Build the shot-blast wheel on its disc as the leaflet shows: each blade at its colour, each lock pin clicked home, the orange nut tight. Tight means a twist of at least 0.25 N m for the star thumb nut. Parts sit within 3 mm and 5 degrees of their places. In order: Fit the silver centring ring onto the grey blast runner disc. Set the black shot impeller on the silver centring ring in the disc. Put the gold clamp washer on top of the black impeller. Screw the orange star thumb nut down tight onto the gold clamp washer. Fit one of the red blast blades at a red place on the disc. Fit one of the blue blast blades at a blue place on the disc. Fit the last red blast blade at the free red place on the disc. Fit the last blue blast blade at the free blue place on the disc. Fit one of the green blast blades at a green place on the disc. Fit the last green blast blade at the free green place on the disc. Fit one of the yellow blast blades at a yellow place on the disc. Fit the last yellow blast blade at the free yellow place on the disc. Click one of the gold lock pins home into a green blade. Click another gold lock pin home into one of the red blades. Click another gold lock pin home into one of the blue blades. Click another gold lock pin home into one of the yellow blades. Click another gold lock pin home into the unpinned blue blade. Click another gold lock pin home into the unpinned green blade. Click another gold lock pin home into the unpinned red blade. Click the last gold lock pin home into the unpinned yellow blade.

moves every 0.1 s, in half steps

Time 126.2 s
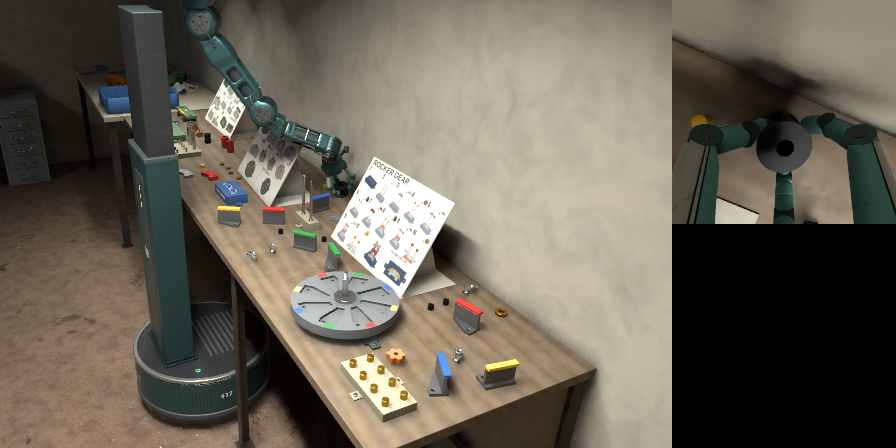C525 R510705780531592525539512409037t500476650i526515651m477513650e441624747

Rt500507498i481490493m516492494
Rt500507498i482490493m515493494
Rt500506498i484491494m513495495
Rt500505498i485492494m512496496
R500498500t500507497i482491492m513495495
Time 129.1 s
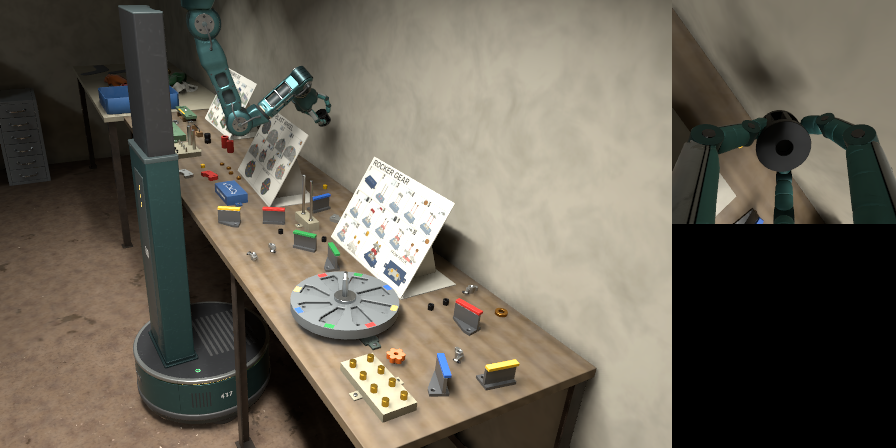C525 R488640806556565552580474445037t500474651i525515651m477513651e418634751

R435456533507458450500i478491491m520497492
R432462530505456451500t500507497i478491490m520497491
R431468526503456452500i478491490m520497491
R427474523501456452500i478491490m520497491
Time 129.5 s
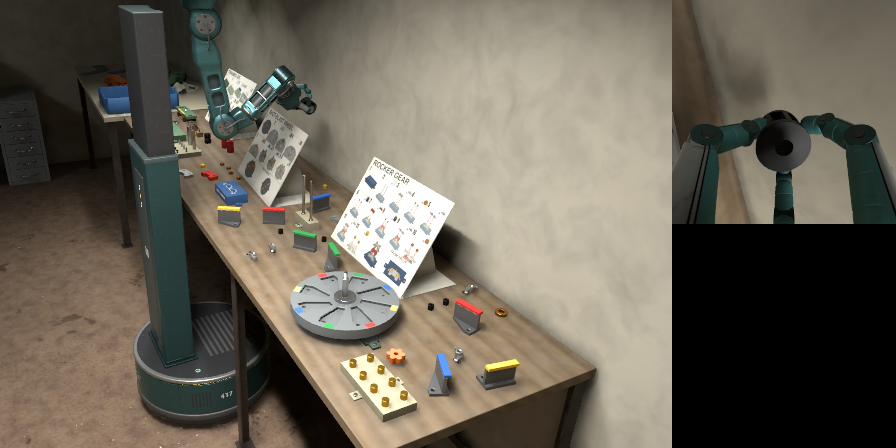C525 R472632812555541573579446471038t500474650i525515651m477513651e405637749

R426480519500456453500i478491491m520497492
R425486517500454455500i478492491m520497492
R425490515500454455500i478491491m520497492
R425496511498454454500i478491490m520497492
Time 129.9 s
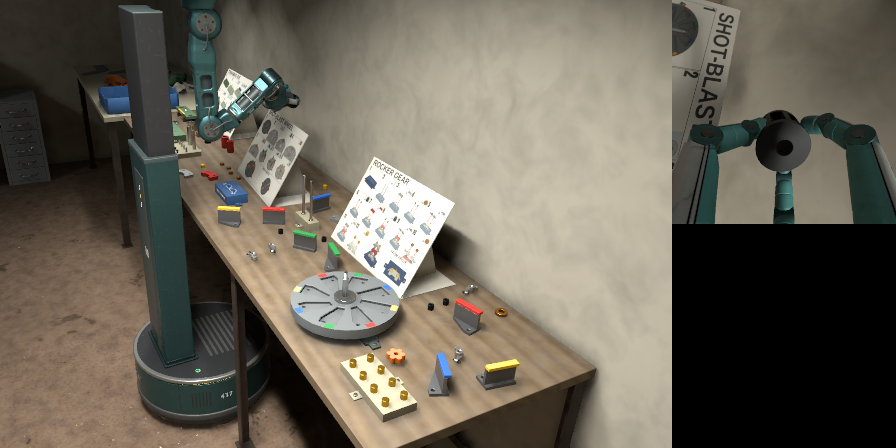C525 R457629816541526587564424492038t500474650i525515651m477513651e394638745

R426500508496452455500i478491490m520497492
R428504508495452457500t500507498i478491490m520497492
R430508507495454457500i478492491m520497492
R437510504496456461500i478492491m520497492
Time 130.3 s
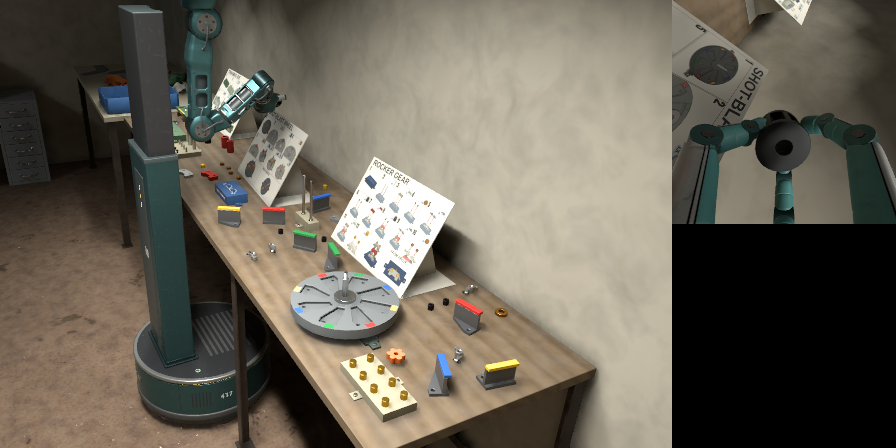C525 R439630818512518598530406514038t500474651i525515651m477513651e386638742

R447510501496462465500i478492491m520498492
R461506500496472474500i478492491m520498492
R472504500497478482500i478492491m520498492
R487502499496488491500i478492491m520498492
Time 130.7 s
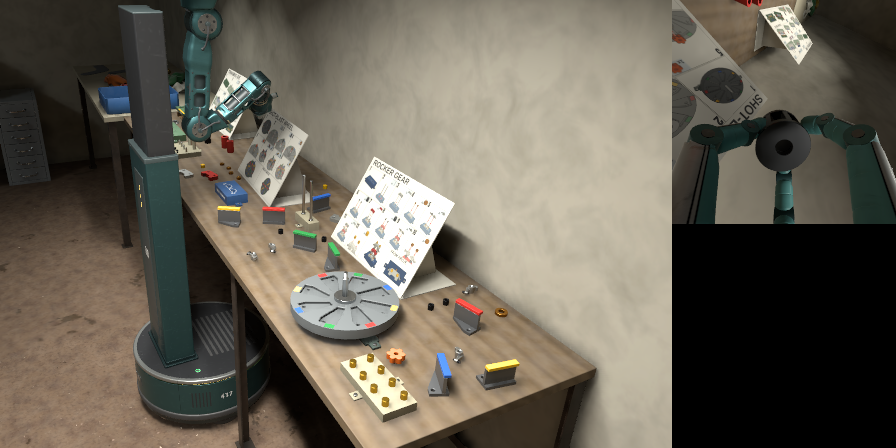C525 R431632818496519598510402520038t500474651i525515651m477513651e384637740

Ri479492491m520498492
R500498500i479492491m520498492
Rt501507498i479492491m520498492
Ri478492491m520498492
Ri478492491m520498492 B496500495
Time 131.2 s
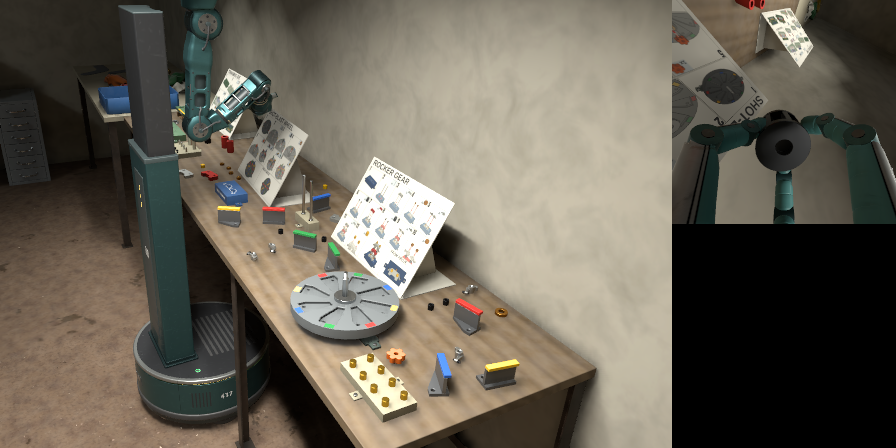C525 R430632818495521598508403521038t500474651i525515651m477513651e384637740

Rt501506498i479492491m520498492 B490500486
R497498497502500499500i479492491m520498492 B482500476
Ri478492491m520498492 B475501466
R493496494i478492491m520498492 B469501457
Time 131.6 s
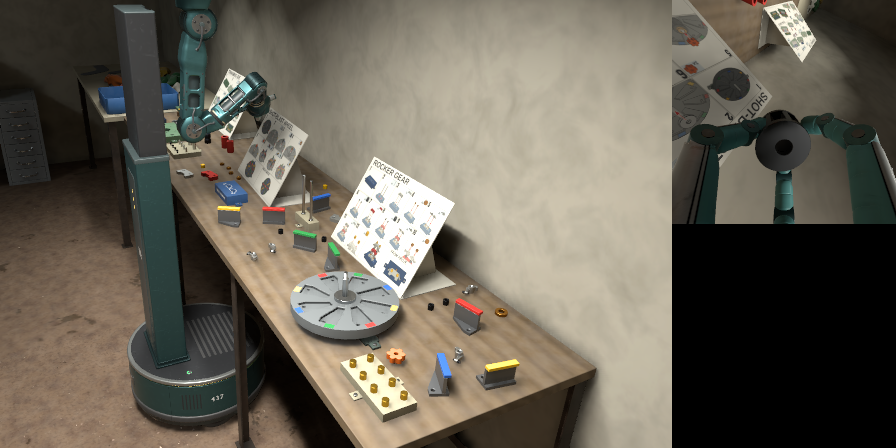C525 R430633811501520598510403520038t500474651i525515651m477513651e378637736

R496496495t501506498i478492491m520498492 B463502450
Rt501506498i478492491m520498492 B457502442
Rt501506498i478492491m520498492 B452503436
Rt501506498i478492491m520498492 B449503431
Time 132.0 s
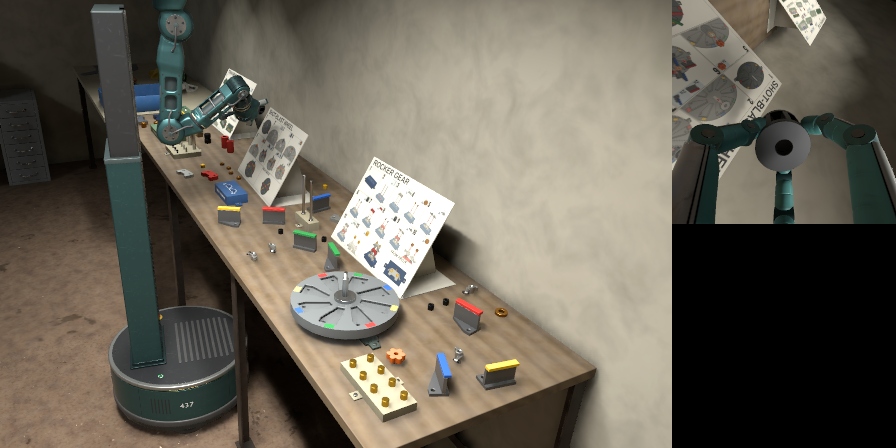C525 R426632795516520597513402518038t500474651i525515651m477513651e362637728

Rt501506498i478492491m520498492 B445504427
Rt501506498i478492491m520498492 B443504423
R497498499500502500500t501506498i478492491m520498492 B441504422
Rt501506498i478492491m520498492 B441505422
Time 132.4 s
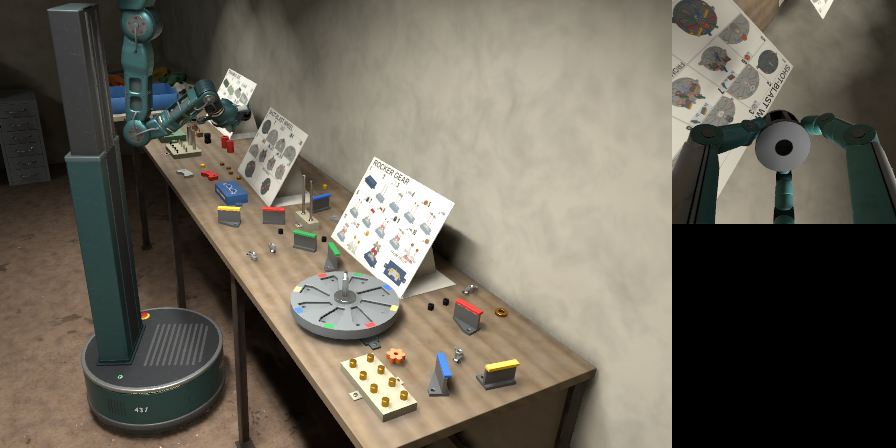C525 R414632769540520589517402514038t500474651i525515651m477513651e337637722

R499498503t501506498i478492491m520498492 B441505421
Rt501506498i478493491m520498492 B443504425
Rt501506498i478493491m520498492 B445504428
Rt501506498i478493491m520498492 B448504430
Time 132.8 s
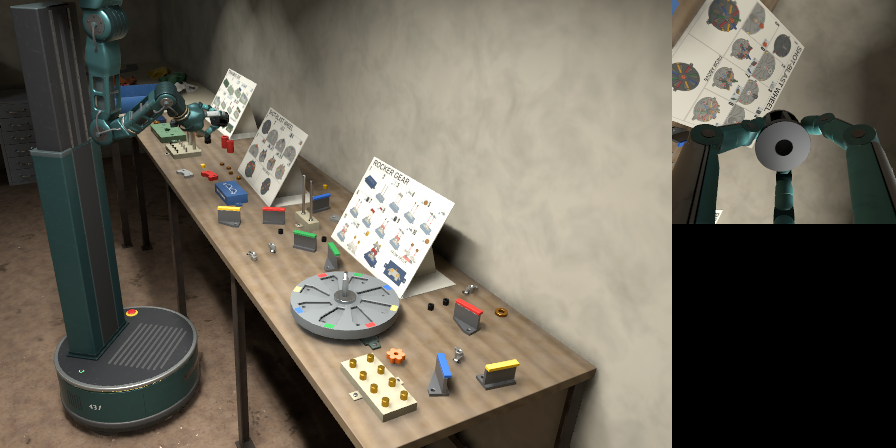C525 R398632749561520577520402510038t500474651i525515651m477513651e312637722

Rt501506498i478493491m520498492 B451503436
Rt501506498i478492490m520498492 B455503443
Rt501506498i477492490m520498492 B461503449
Rt501506498i477492490m519498492 B468502457
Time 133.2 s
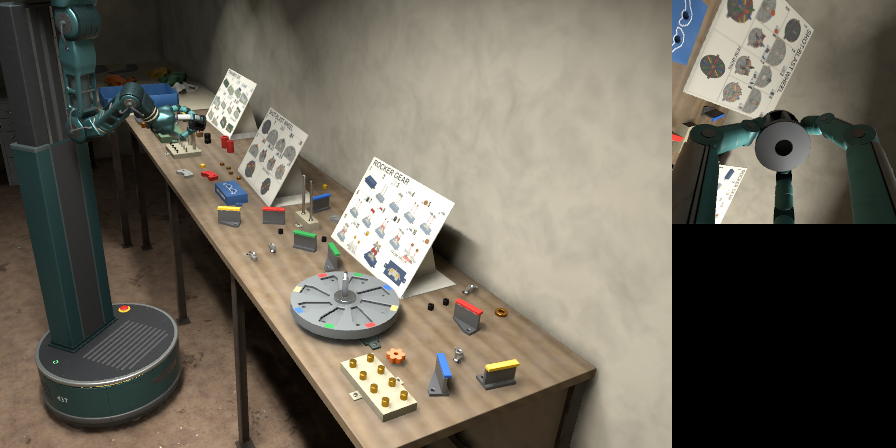C525 R382632737574520564521402506038t500473651i525515651m477513651e292637726

Rt501506498i478493491m519498492 B474502467
R506500500500498500500t501506498i478493491m519498492 B480501475
R504500500t501506498i478493491m519498492 B488501485
R503500501t501506498i478493490m519498492 B496501493
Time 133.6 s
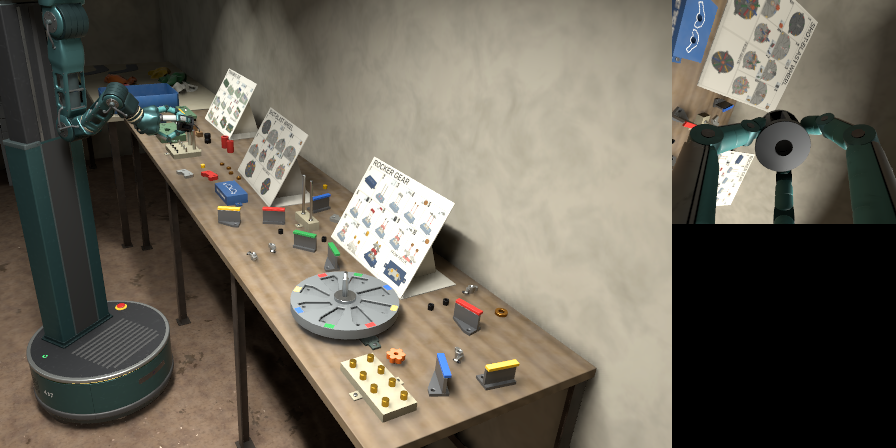C525 R374632733578520559522402504038t500473651i525515651m477513651e284637728

Rt501506498i477493490m519498492 B503501493
Rt501506498i478493491m519498493 B510501485
Rt501506498i478493491m519498492 B517500473
Rt501506498i478493491m519498492 B525500462
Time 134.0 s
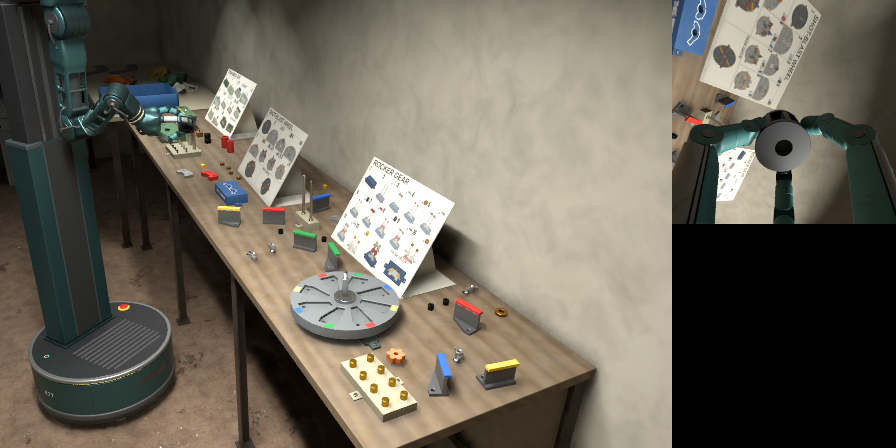C525 R377632729580520556522402504038t500473651i525514651m477513651e287637727

R502498495t501506498i478493491m519498492 B532499453
Rt501506498i478493491m519498492 B538499444
Rt501506498i478493491m519498492 B543498437
Rt501506498i478493491m519498492 B549497430
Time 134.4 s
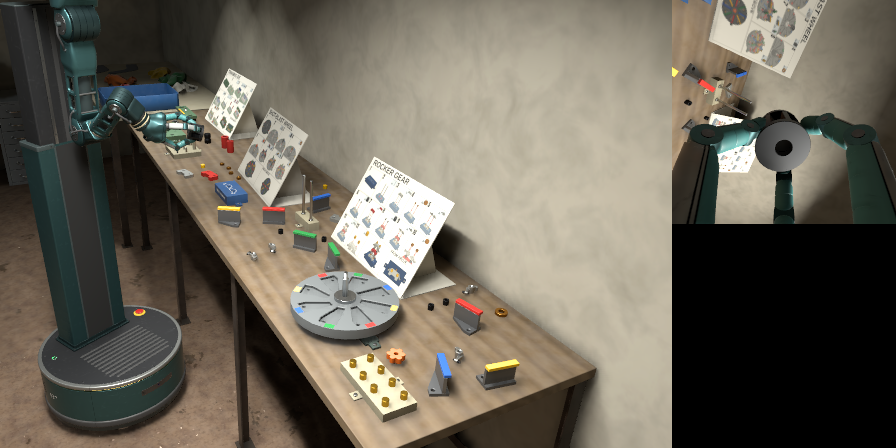C525 R390632705588520544522402501038t500473651i525514651m477513651e300637717

Rt501506498i478493491m519498492 B553496425
R499500496t501506498i478493491m519498493 B557495421
Rt501506498i478493491m519498493 B559495419
Rt501506498i478493491m519498493 B560495418
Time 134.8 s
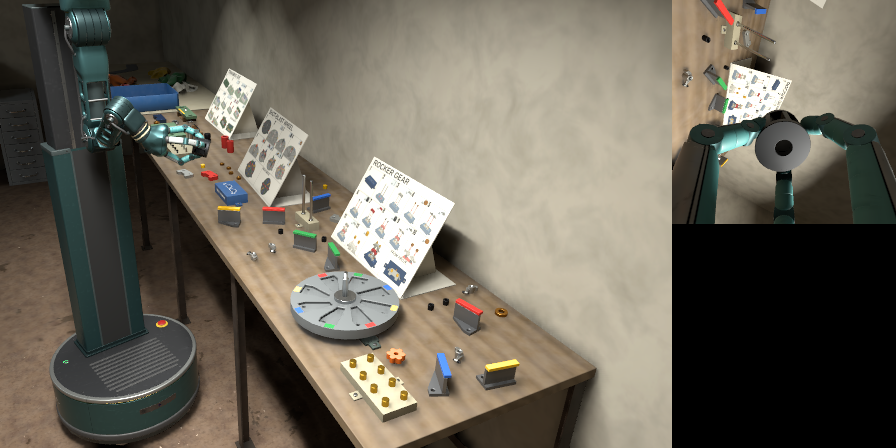C525 R401632672594520526522402496038t500473651i525514651m477513651e317637698

Rt501506498i478493491m519498492 B561494417
Rt501506498i478493491m519498492 B561494419
Rt501506498i478493491m519498493 B559494424
Rt501506498i478493491m519498493 B557495427
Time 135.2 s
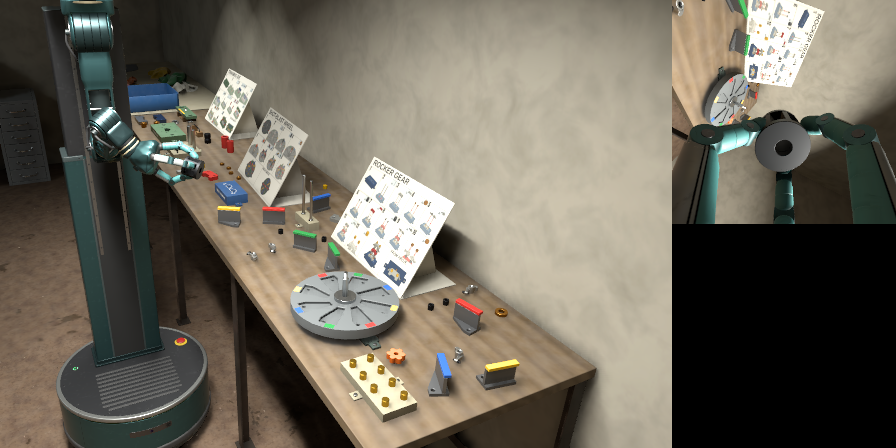C525 R404632623598520499520403490038t500473651i525514651m477513651e330637675

Rt501506498i478493491m519498493 B554495432
Rt501506498i478493491m519498493 B550496437
Rt501506498i478493491m519498493 B545496444
Rt501506498i478493491m519498493 B540497451
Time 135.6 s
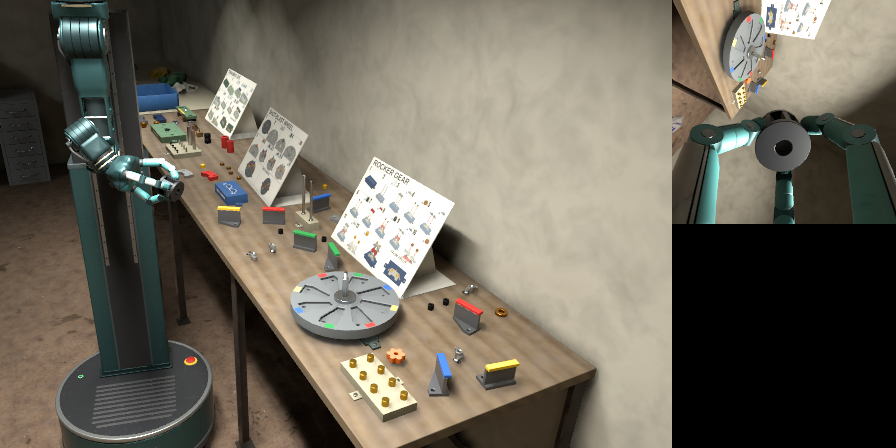C525 R398633587596520479518403486038t500473651i525514651m477513651e336637653

Rt501506498i478494491m519498493 B533497460
Rt501506498i478494491m519498493 B526498468
R500496506t501506498i477493491m519498493 B519498478
Rt501506498i477493491m519498493 B512498486
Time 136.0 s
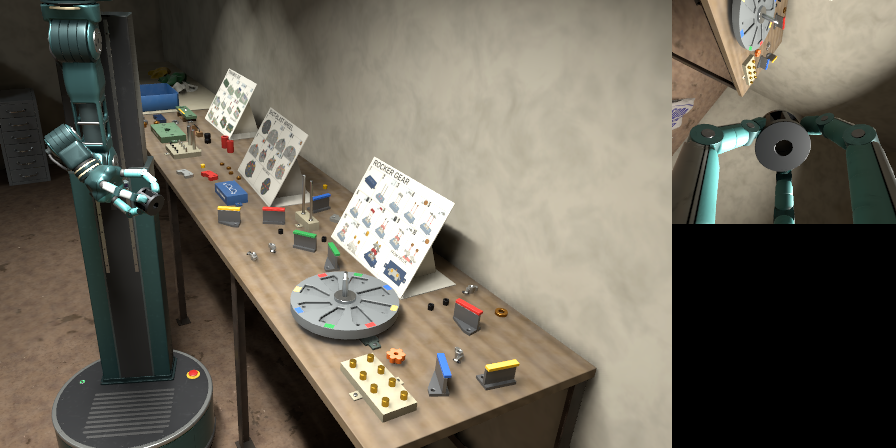C525 R392633569593520469516403484038t500473651i525514651m477513651e337637641

Rt501506498i478494491m519498492 B505498495
Rt501506498i478494491m519498492 B504498502
Rt501506498i477493490m519498492 B508498509
Rt501506498i477493490m519498492 B514499517
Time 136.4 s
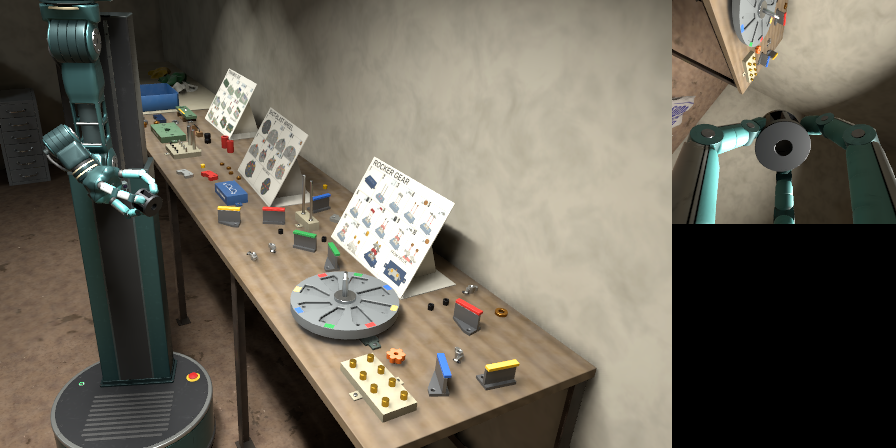C525 R392632567593520468516402485038t500473651i525514651m477513651e338637638

Rt501506498i477494491m519498493 B521499527
R502500493t501506498i478494491m519498493 B528499536
Rt501506498i477494491m519498493 B534500547
R502500499t501506498i477494490m519498492 B539501556
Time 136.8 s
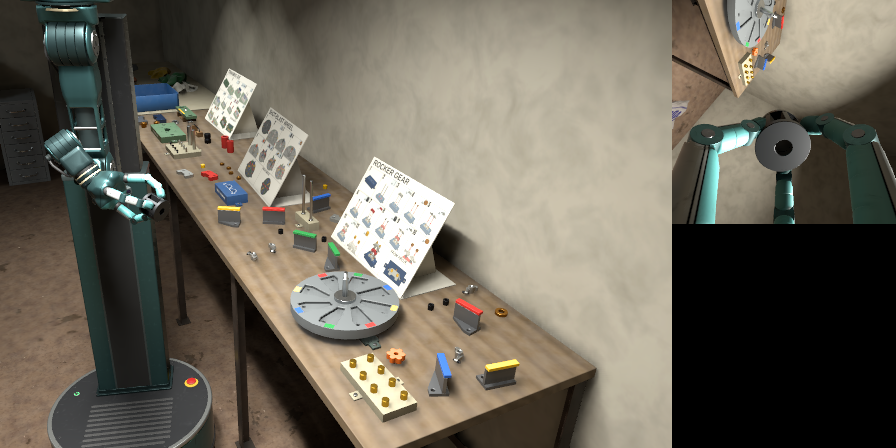C525 R400632559595520475517402486038t500473651i525514651m477513651e340637627

Rt501506498i477494490m519498492 B544502562
Rt501506498i477494491m519498493 B549503566
Rt501506498i478494491m519498492 B554504571
R503500497t501506498i478494491m519498492 B558505574
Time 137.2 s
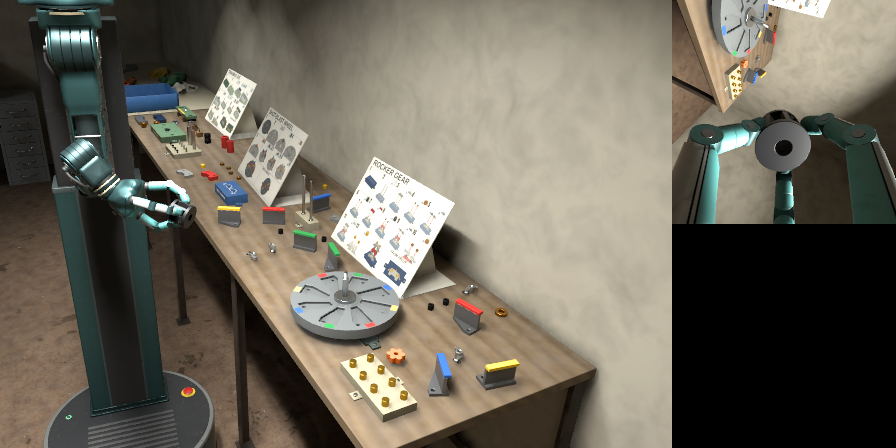C525 R418632551598520492519402489038t500473651i525514651m477513651e348637607

Rt501506498i478494491m519498492 B562506577
Rt501506498i477494491m519498493 B565507579
Rt501506498i477494491m519498493 B568507579
Rt501506498i478494491m519498492 B570507579
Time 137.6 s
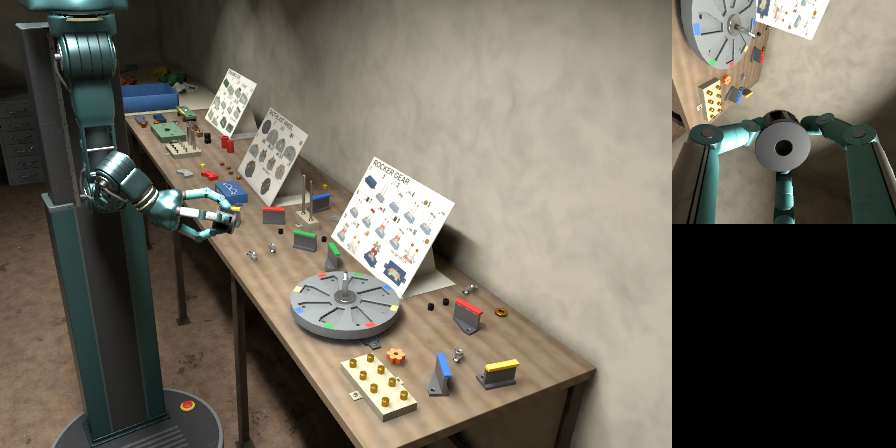C525 R444632545597520514521402493038t500473651i525514651m477513651e363637584

Rt501506498i478494491m519498492 B572507580
Rt501506498i478494491m519498492 B572508580
Rt501506498i477494491m519498493 B572508578
Rt501506498i477494491m519498493 B573507576
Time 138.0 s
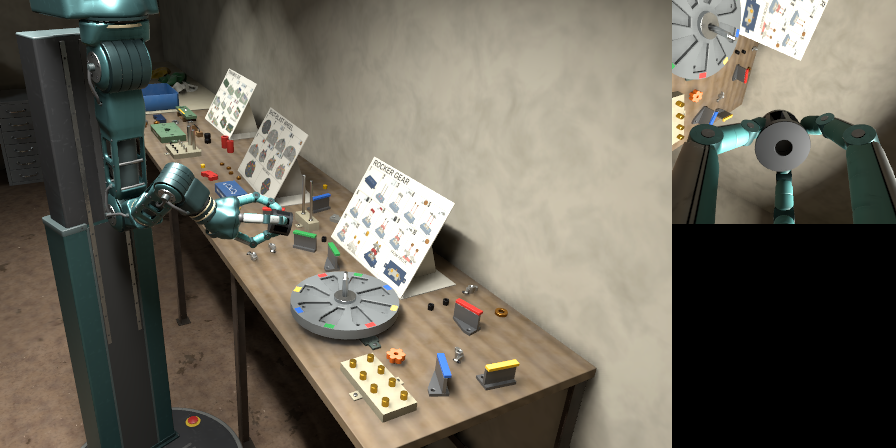C525 R475632545590520539522402499038t500473651i525514651m477513651e386637562

Rt501506498i478494491m519498492 B573507574
Rt501506498i478494491m519498492 B570507574
Rt501506498i477494491m519498492 B568506572
Rt501506498i477494491m519498492 B566506569
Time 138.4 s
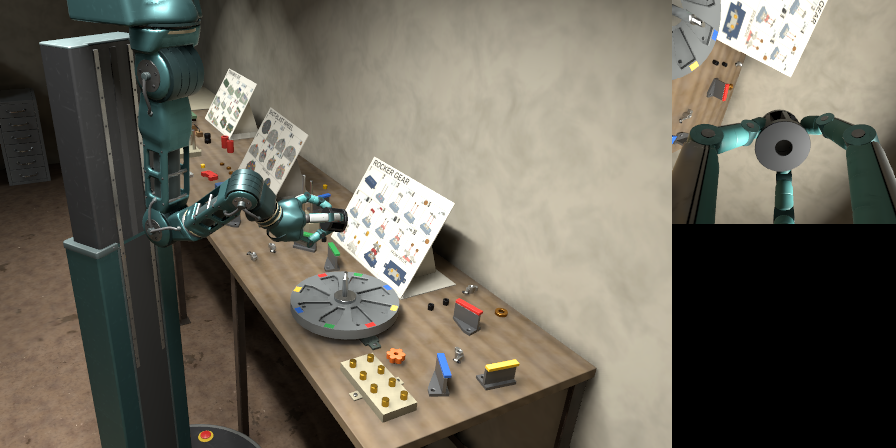C525 R504632551578520559522403504038t500473651i525514651m477513651e413637546

Rt501506498i478494491m519498492 B563506567
Rt501506498i478494491m519498492 B560505563
Rt501506498i477494491m519498492 B557504557
Rt501506498i477494491m519498493 B552504552
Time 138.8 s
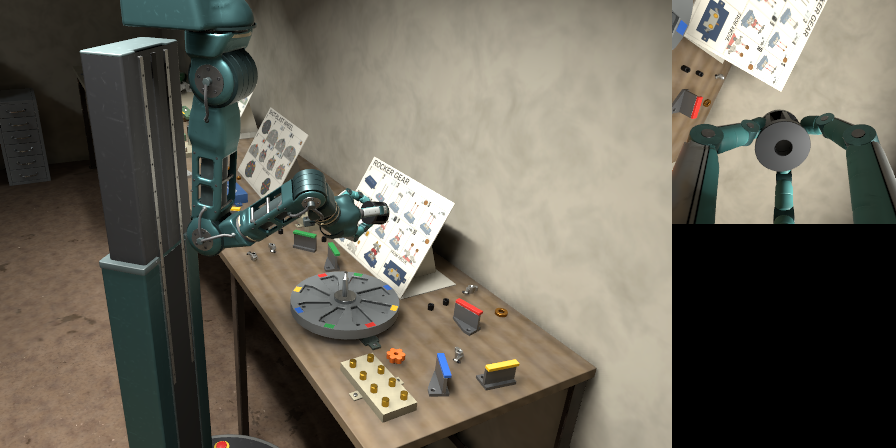C525 R527632562564520574520403509038t500473651i525514651m477513651e439637539

Rt501506498i478494491m519498492 B547503547
Rt501506498i478495491m519498492 B542503541
R496496500t501506498i477494491m519498492 B537502535
Rt501506498i477494491m519498493 B531502528
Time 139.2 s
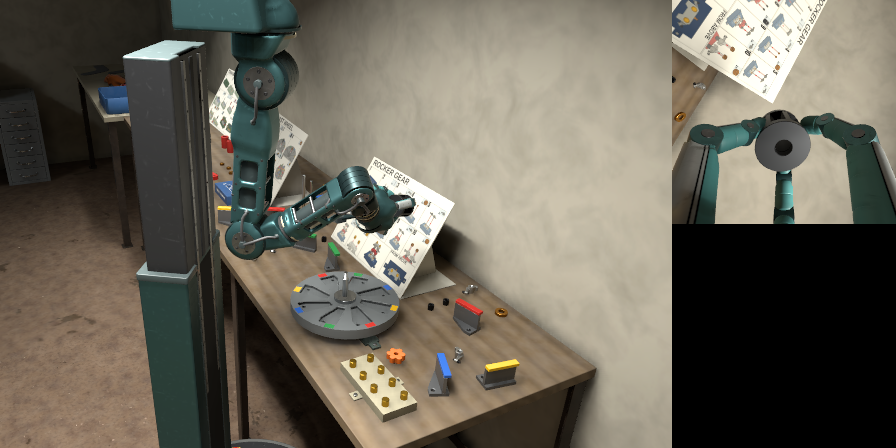C525 R542632573552520583519403512038t500473651i525514651m477513651e458637537

Rt501506498i477494491m519498492 B525501521
Rt501506498i478495491m519498492 B520501514
Rt501506498i478495491m519498492 B514501508
Rt501506498i477494491m519498492 B507501503
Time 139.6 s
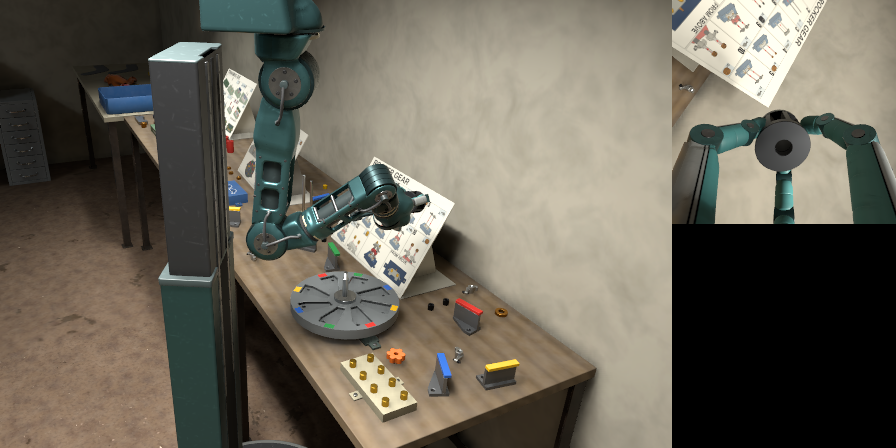C525 R549632578547520586518403513038t500473651i525514651m477513651e468637537

Rt501506498i477494491m519498493
Rt501506498i477494491m519498492
Rt501506498i477495491m519498492
Rt501506498i477495491m519498492
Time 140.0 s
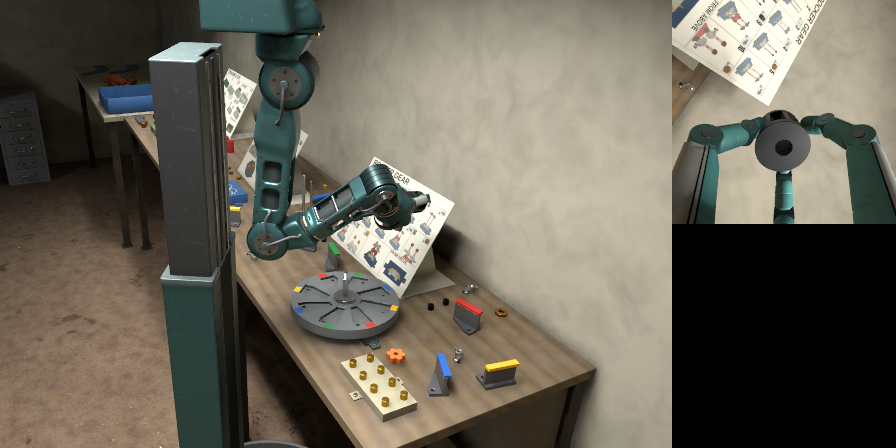C525 R549632578547520586518402513038t500473651i525514651m477513651e468637537

Rt501506498i477495491m519498492
Rt501506498i477495491m519498492
Rt501506498i477495491m519498492
Rt501506498i477495491m519498492
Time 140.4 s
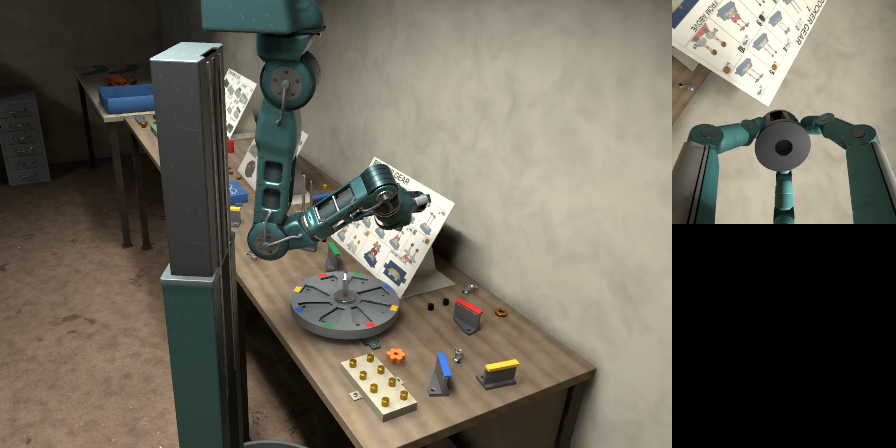C525 R549632578547520586518403513038t500473651i525514651m477513651e468637537

R497498499t501506498i477495491m519498492
Rt501506498i477495491m519498492
R498502501497496497500t501506498i477495491m519498492 B500500500
R493508505491488493500t501506498i477495491m519498492
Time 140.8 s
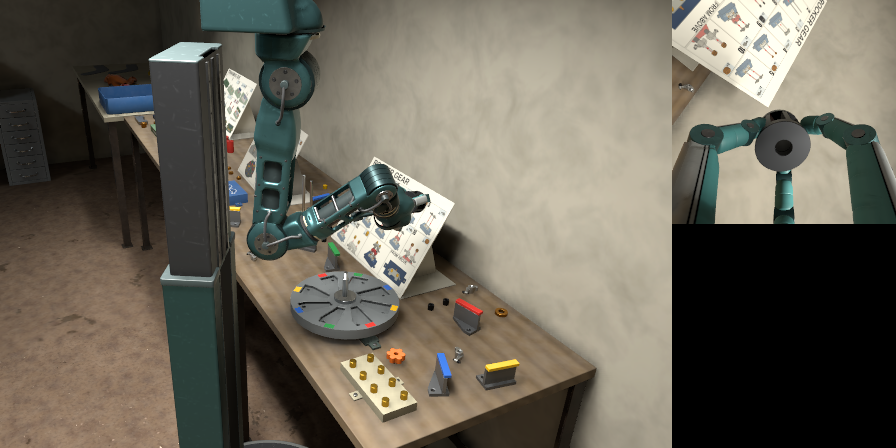C525 R548633578546521586517402514038t500473651i525514651m477513651e468637537

R486516507482478485500t501506498i477495491m519498492
R478524510473470480500t501506498i477495491m519498492
R474530512467462476500t501506498i477495491m519498492
R472532511464456473500t501506498i477495491m519498492
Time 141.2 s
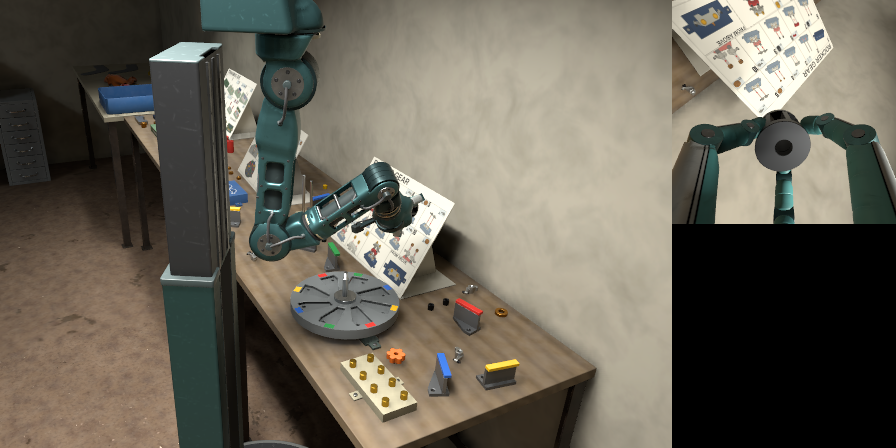C525 R544638581530531590498406534038t500473651i525514651m478513651e469638536

R471532509462454474500t501506498i477495491m519498492
R471530509463454475500t501506498i477495491m519498492
R473528508463454475500t501506498i477495491m519498492
R472526506464452477500t501506498i477495491m519498492
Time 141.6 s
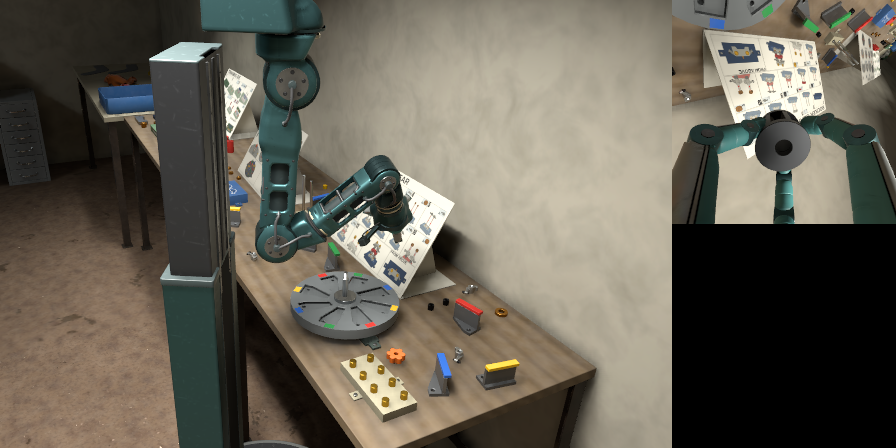C525 R537646582507553585464422551038t500473651i525514651m478513651e472638534

R472526504464452477500t501506498i477495491m519498492
R471524502464452477500t501506498i477495491m519498492
R470522500464452479500t501506498i477495491m519498492
R472520500463450482500t501506498i477495491m519498492
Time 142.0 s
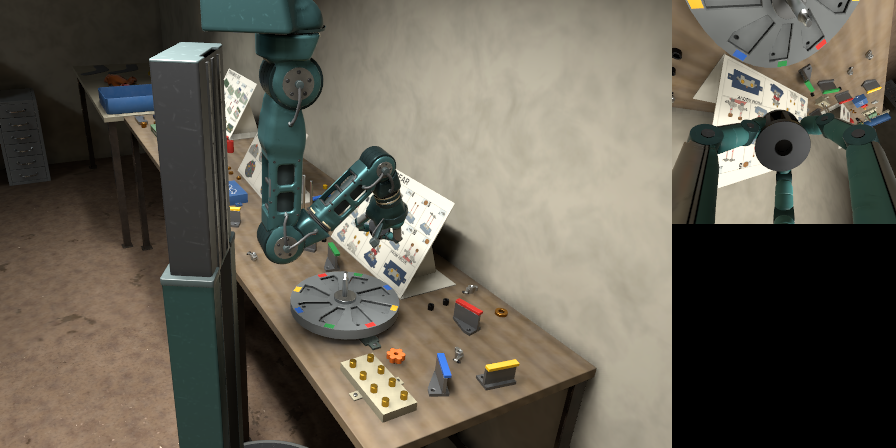C525 R530653583489575566433445551038t500473651i525514651m478513651e474638534

R472518500463450482500t501506498i477495491m519498492
R470516499465450481500t501506498i477495491m519498492
R469514497465450481500t501506498i477495491m519498492
R468510495463452482500t501506498i477495491m519497492
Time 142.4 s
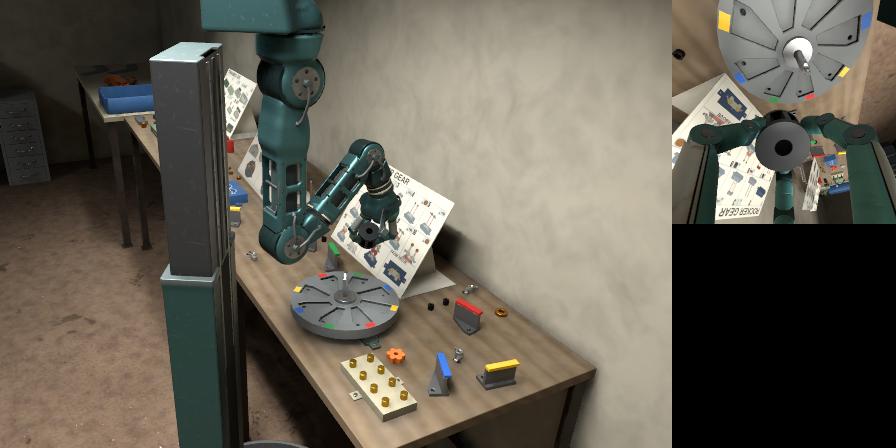C525 R523658581481591536410469532038t500473651i525514651m477513651e476638533

R467510493464450484500t501506498i477495491m519497492
R467510493466450483500t501506498i477495491m519497492
R467512493466450483500t501506498i477495491m519497492
R467514491464450484500t501506498i477495491m519497492
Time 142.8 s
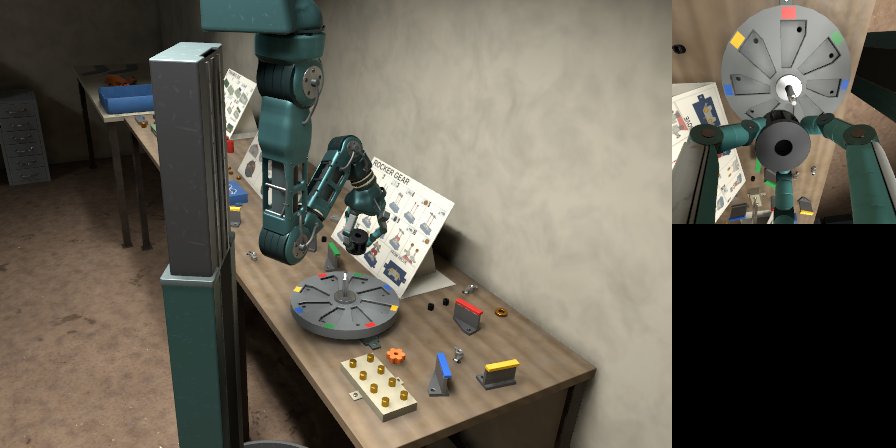C525 R517660579486599507401486505038t500473651i525514651m477513651e476638531

R469518490467454485500t501506498i477495491m519497492
R474526493474460486500t501506498i477495491m519497492
R483534494481472490500t501506498i477495491m519497492
R492542496492486496500t501506498i477495491m519497492
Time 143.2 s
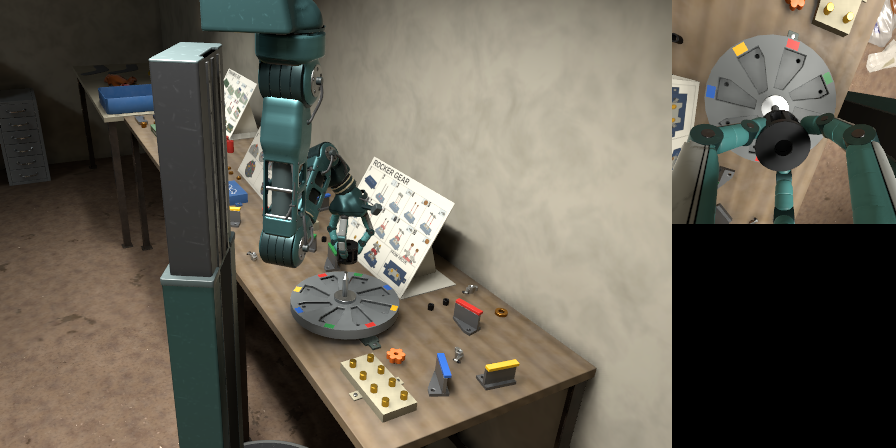C525 R511667576502598479404496473038t500473651i525514651m477513651e476638526

R497536499t501506498i477495491m519497492
R499516498t501506498i477495491m519497492
R498502501t501506498i477495491m519497492
Rt501506498i477495491m519497492
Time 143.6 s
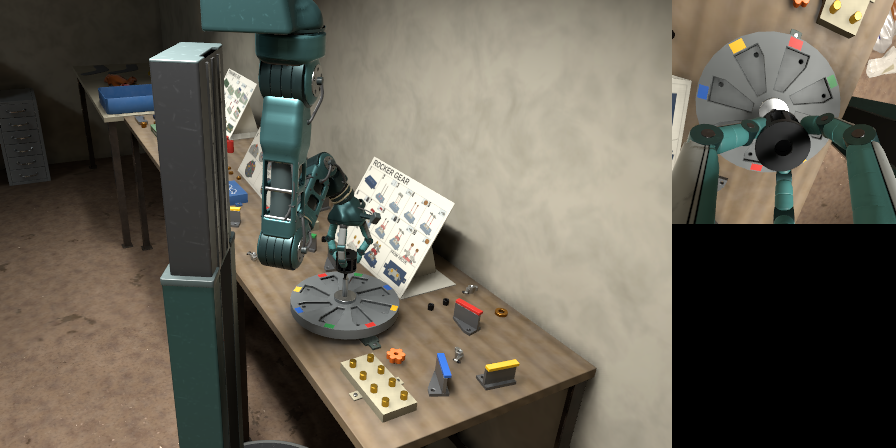C525 R511672576502598479404496471038t500473651i525514651m477513651e475637523

Rt501506498i477495491m519497492
R500502500t501506498i477495491m519497492
R502514499502502499500t501506498i477495491m519497492
R501524497t501506498i477495491m519497492
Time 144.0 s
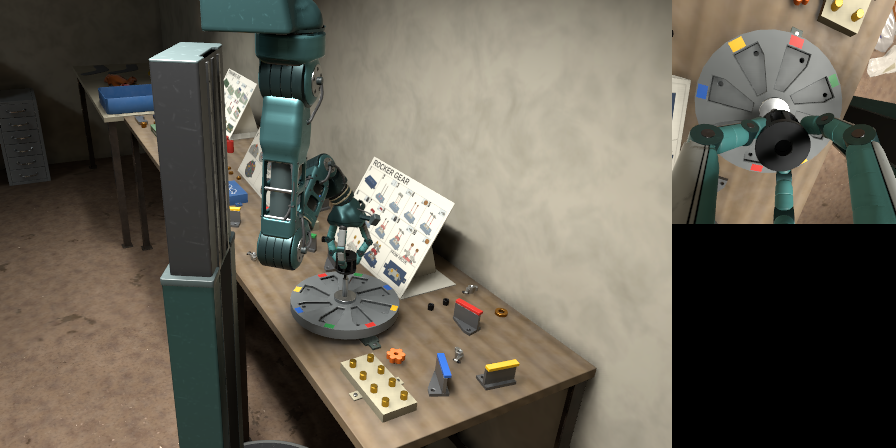C525 R511673576502598480404496472038t500473651i525514651m477513651e475637523

R502528499t501506498i477495491m519497492
R500530500t501506498i477496491m519497492
R500536500t501506498i477496491m519497492
R500542500t501506498i477496491m519497492
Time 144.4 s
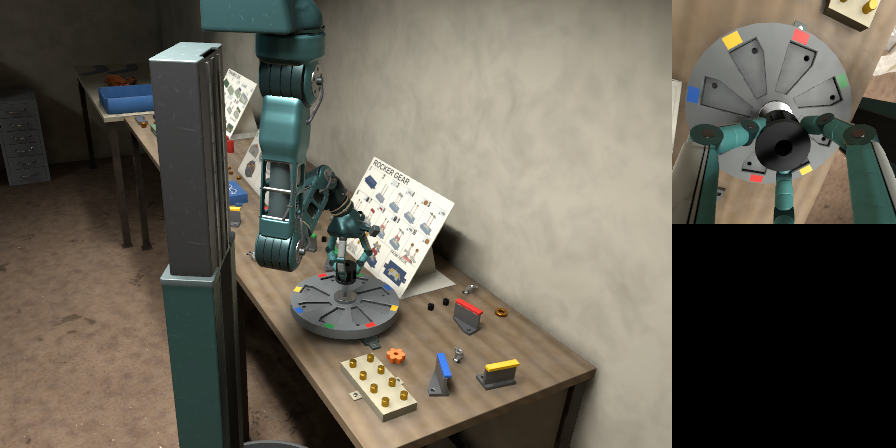C525 R511681576502598480404496472038t500473651i525514651m477513651e475637521

R500546500t501506498i477495491m519497492
R499542498t501506498i477496491m519497492
R500530500t501506498i477496491m519497492
R500516500t501506498i476495491m519497492
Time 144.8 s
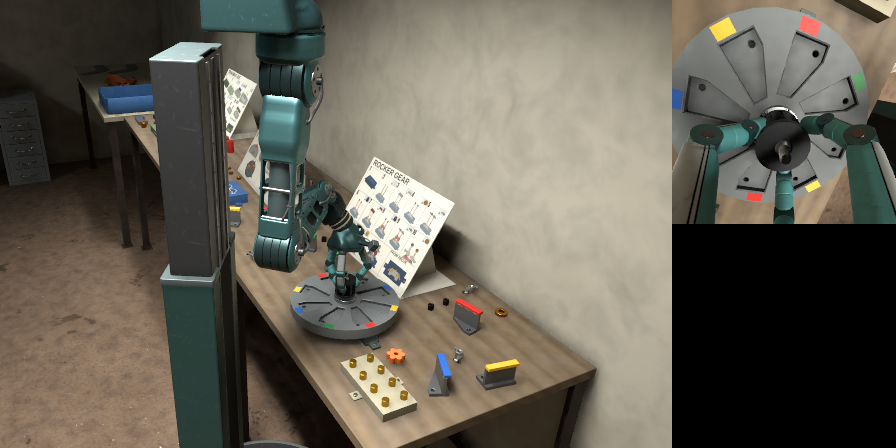C525 R511691576502598480404496472038t500473651i525514651m477513651e474636519

R500506500t501506498i477496491m519497492
Rt501506498i477496491m519497492
Rt501506498i476496491m519497492
Rt501506498i476496491m519497492
R499500498t501503499i487496496m510498496
Rt500501500i499500500m501500500
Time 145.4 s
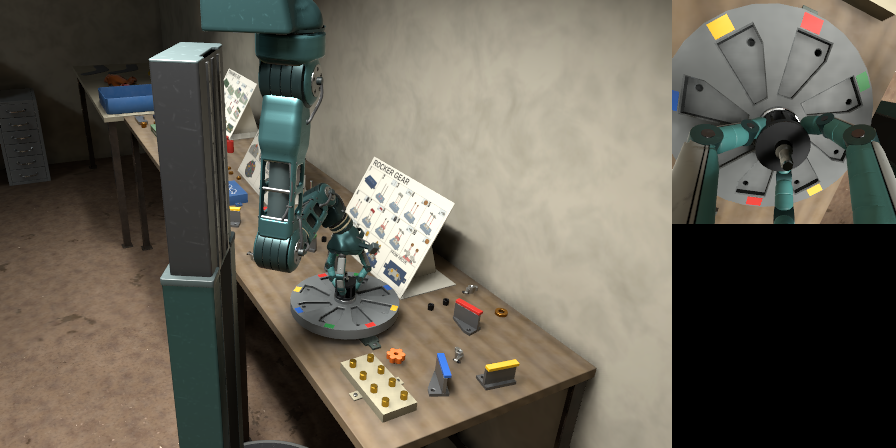C525 R511692576502598480404496472038t500473651i525515651m477513651e474636519

Rt500499500i501500500m499500500
Rt500498500i501501500m499501500
Rt500498500i501501500m498501500
Rt500498500i502501500m497502500
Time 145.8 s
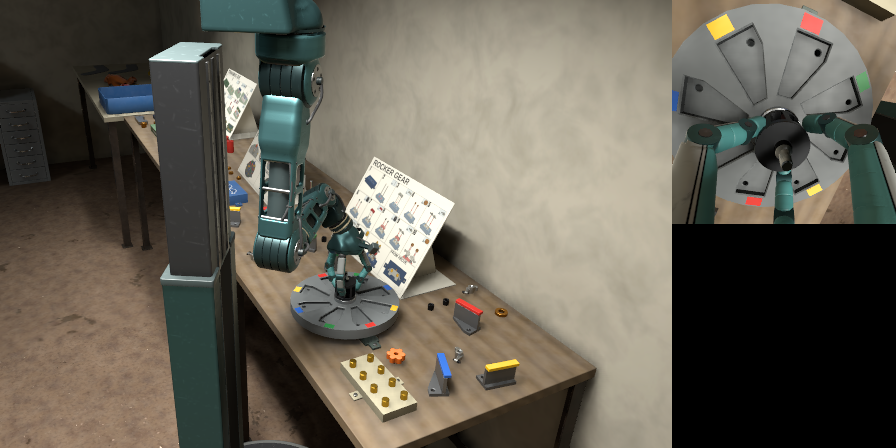C525 R511692576502598480404496472043t500470651i527516652m476514651e474636519

Rt500491500i507504500m490506500
Rt500482501i512507501m483510501
Rt500483501i511507501m482511501
Rt500491501m491505501
